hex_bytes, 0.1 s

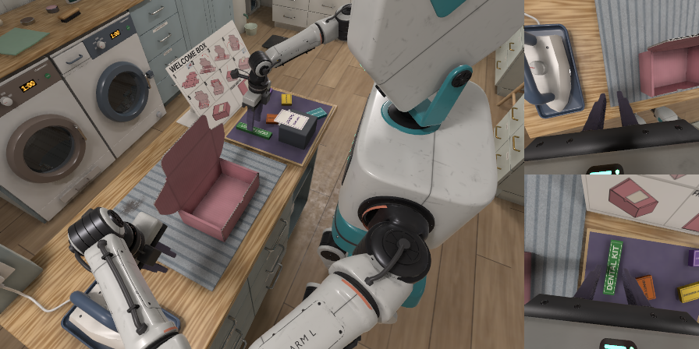R -48 734 823, -12 99 6, 45 0 89, 50. L -244 649 245, 9 98 19, 43 -21 88, 26. Base. Camera 791, -2 79 61, 100 2 0

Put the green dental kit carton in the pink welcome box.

7F58048677FD7FF80E9C7800800800800800800CB3800800800
